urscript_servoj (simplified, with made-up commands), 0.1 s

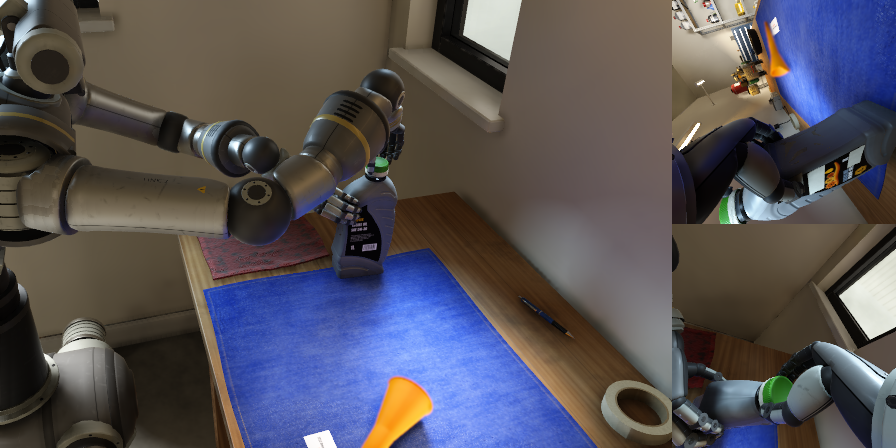R joints 109 27 -64 68 87 -75 -19, 774 -78 254, 0 -1 -100, 54 84 -1, 35, tips 17 12 105, 18 58 106, 3 60 105, -11 54 102, -23 55 92. L joints 80 24 -66 102 25 -40 -38, 723 -73 153, 90 -8 -42, 9 100 0, 51, tips 12 -12 105, 17 -76 105, 3 -76 105, -11 -77 102, -24 -75 91. Torso joints 164. Camera 317 -1032 787, 31 78 -54, 94 -34 5
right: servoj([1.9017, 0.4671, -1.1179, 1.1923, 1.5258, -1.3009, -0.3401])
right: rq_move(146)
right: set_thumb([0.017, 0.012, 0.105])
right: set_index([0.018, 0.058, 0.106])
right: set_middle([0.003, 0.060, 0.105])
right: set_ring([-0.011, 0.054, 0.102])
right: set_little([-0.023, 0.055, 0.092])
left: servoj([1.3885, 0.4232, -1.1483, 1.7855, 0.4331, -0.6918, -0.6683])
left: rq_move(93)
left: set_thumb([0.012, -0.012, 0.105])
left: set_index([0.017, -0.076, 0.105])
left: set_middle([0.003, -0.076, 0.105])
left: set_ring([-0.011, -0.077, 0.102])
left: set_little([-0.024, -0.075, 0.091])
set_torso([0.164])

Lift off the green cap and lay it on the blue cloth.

right: servoj([1.9278, 0.3397, -1.0556, 0.8802, 1.7048, -1.4992, -0.9123])
right: rq_move(194)
right: set_thumb([0.012, 0.031, 0.101])
right: set_index([0.017, 0.048, 0.103])
right: set_middle([0.003, 0.055, 0.104])
right: set_ring([-0.011, 0.053, 0.102])
left: servoj([1.3830, 0.4261, -1.1473, 1.7915, 0.4311, -0.6933, -0.6637])
left: rq_move(142)
left: set_thumb([0.017, -0.031, 0.101])
left: set_index([0.018, -0.067, 0.105])
left: set_middle([0.003, -0.069, 0.104])
left: set_ring([-0.011, -0.074, 0.102])
left: set_little([-0.024, -0.073, 0.092])
